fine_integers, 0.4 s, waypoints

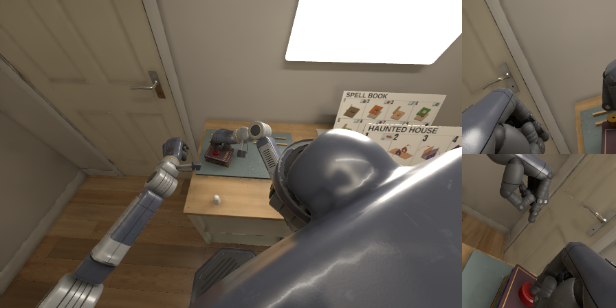R 477 -304 76, 29 16 -94, 81 47 34, 0, tips 21 44 80, 17 49 125, 6 44 74, -10 40 66, -22 39 60. L 536 -192 123, 37 -49 -79, -74 34 -57, 0, tips 21 -44 80, 18 -46 124, 6 -43 74, -10 -40 66, -22 -39 60. Base. Head -41 52. Camera 88 -50 628, 47 -41 -79, -66 -75 0
47674,-30363,7646,14659,25401,4346,0,2074,4417,8016,1721,4876,12485,577,4389,7440,-1012,4035,6639,-2228,3900,6004,53576,-19225,12274,-14428,25065,-9940,0,2070,-4384,8029,1765,-4640,12407,620,-4344,7445,-1014,-4006,6622,-2239,-3915,5993,0,0,0,-7202,9021

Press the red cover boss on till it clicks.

47642,-30345,5984,14708,25514,4237,0,2072,4425,7997,1743,4751,12473,602,4366,7516,-1010,4034,6666,-2215,3858,6048,53639,-19245,12220,-14437,25076,-9924,20,2074,-4397,8023,1740,-4775,12500,649,-4312,7443,-1016,-4006,6616,-2223,-3904,6054,-6,-2,-1,-7190,9020
